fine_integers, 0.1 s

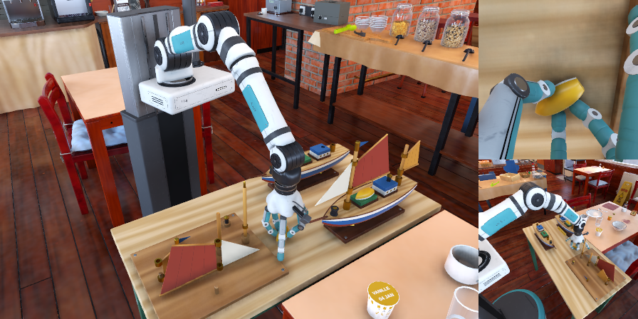R 695 -135 8, 0 0 -100, -96 -28 0, 27, tips 0 -20 146, 102 -33 138, 12 18 146, -12 18 146, -102 -33 138. Base. Camera 1147 -763 713, -60 61 -51, 72 70 -2
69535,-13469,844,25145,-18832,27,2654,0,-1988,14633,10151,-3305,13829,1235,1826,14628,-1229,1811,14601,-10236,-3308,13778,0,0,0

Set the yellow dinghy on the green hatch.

69566,-13266,3543,26105,-17662,268,1174,0,-988,14111,9551,-3105,14229,832,1088,14196,-912,1170,14334,-9536,-3108,14178,1,1,0
